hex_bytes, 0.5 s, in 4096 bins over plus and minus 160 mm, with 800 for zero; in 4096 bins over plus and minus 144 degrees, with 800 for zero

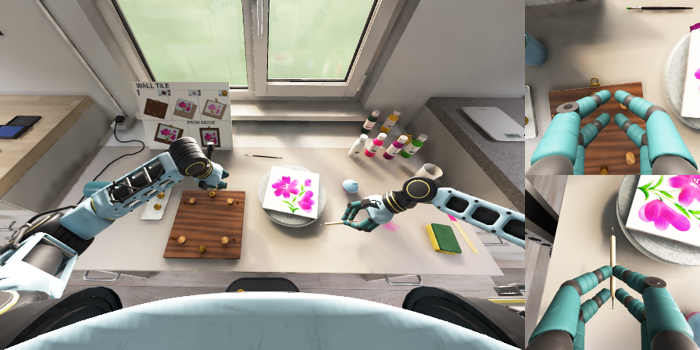R 296 576 213, -50 87 -4, -8 0 100, 0, tips 19 -7 130, 19 7 130, -19 11 131, -19 -10 131. L -159 515 332, 5 95 31, 99 -1 -13, 4, tips 19 10 131, 19 -10 131, -19 -10 131, -19 10 131. Base. Head 0 55. Camera 653, 0 82 57, 100 0 0

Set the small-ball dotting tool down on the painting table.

71B7FD9A4800800800FFF80080080080080080080080080080080080065A23A7A88057ED7E3F75800800800800800800800800800800800800800800800800800
